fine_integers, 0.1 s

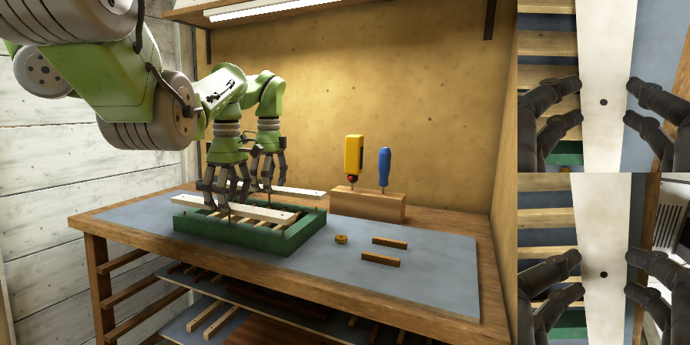R 371 -51 96, 0 0 -100, -99 -14 0, 38, tips 18 -27 146, 18 27 146, -18 27 146, -18 -27 146. L 554 -24 96, 0 0 -100, 99 15 0, 38, tips 18 27 146, 18 -27 146, -18 -27 146, -18 27 146. Base. Camera -146 -565 310, 76 62 -20, 63 -77 -1
37105,-5129,9604,-23667,20603,46,3811,1847,-2690,14626,1842,2720,14630,-1842,2730,14626,-1842,-2683,14642,55392,-2425,9622,20506,23800,-35,3809,1828,2687,14617,1842,-2722,14647,-1842,-2716,14630,-1842,2701,14598,0,0,0

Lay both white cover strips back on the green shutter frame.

37381,-4991,8636,-23761,20498,53,2313,1846,-962,14060,1842,249,13753,-1842,262,13752,-1842,-247,13780,55674,-2297,8625,20510,23804,-46,2312,1828,907,14058,1842,-267,13783,-1842,-278,13775,-1842,314,13806,9,-1,2
